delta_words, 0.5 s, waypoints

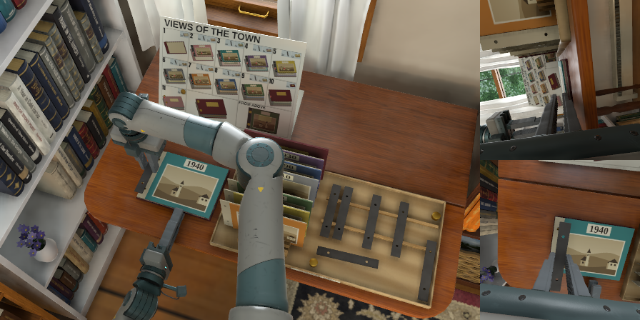R -303 1219 682, 0 100 0, 94 0 -33, 23. L -224 1276 559, 30 6 95, -3 100 -5, 12. Base. Camera 1305, -4 87 49, 100 4 0

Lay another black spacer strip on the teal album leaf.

R left 9 down 18 away 16 tipaway 0 close 23 L right 0 B500500500
